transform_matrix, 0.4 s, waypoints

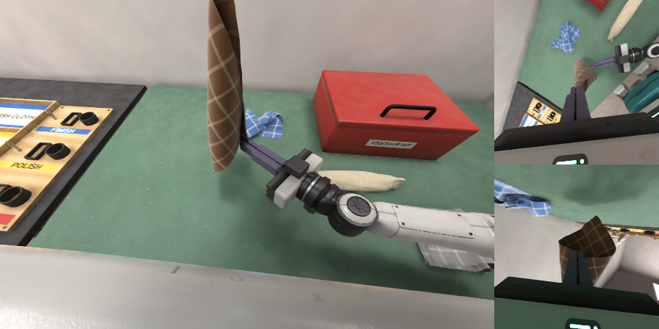R 428 37 949, 63 77 -8, -78 63 0, 2. L 453 65 1240, 10 20 -98, -74 -65 -21, 2. Base. Head 6 54. Camera 142 7 1268, 58 6 -81, 10 -99 0
right matrix: -0.049 -0.777 0.628 0.428 -0.064 0.630 0.774 0.037 -0.997 -0.003 -0.080 0.949; gripper: 0.002
left matrix: 0.670 -0.735 0.101 0.453 -0.738 -0.646 0.195 0.065 -0.078 -0.206 -0.976 1.240; gripper: 0.002
base: 0.000 0.000 0.000
head: 0.101 0.949

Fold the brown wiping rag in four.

right matrix: -0.055 -0.843 0.536 0.425 -0.090 0.538 0.838 0.027 -0.994 -0.002 -0.106 0.964; gripper: 0.000
left matrix: 0.602 -0.791 0.109 0.447 -0.798 -0.588 0.133 0.083 -0.041 -0.167 -0.985 1.236; gripper: 0.000
